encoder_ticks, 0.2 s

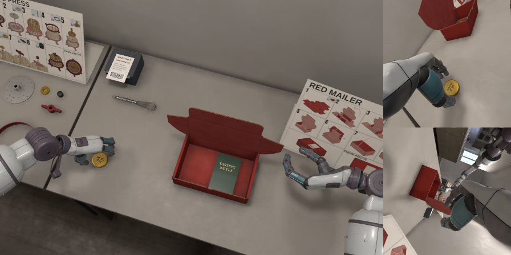R joints 65 43 -28 73 128 -86 -161, 793 -267 995, 58 77 -26, -80 60 1, 37, tips 21 30 153, 30 87 155, 6 87 154. L joints 52 76 -47 110 86 -43 -21, 607 390 844, 0 0 -100, -71 70 0, 71, tips 21 -12 153, 30 -104 154, 6 -104 154. Torso joints 472. Base. Camera 325 -127 2194, 35 16 -92, 35 -94 -3
2783,2541,1735,2875,3507,1065,221,37,21,30,153,30,87,155,6,87,154,2644,2918,1518,3296,3022,1561,1806,71,21,-12,153,30,-104,154,6,-104,154,472,0,0,2048

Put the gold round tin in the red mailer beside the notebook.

2782,2541,1735,2875,3507,1065,222,37,22,29,153,30,87,155,6,87,154,2640,2915,1516,3293,3018,1566,1805,72,21,-13,153,30,-104,154,6,-104,154,472,0,0,2048
